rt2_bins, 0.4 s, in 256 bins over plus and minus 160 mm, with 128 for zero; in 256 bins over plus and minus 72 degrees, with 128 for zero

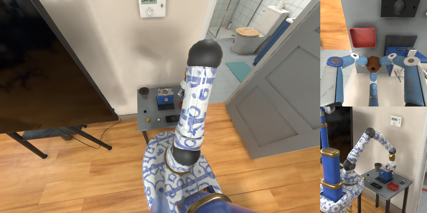R 465 -239 835, 8 -1 -100, 66 75 4, 30, tips 0 -24 132, 20 12 132, -19 10 131. Base. Camera 7 127 1476, 53 -19 -83, -34 -94 0

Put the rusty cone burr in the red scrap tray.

0 109 106 72 127 125 128 228 128 128 127 128 127 128 128 128 128 128 128 128
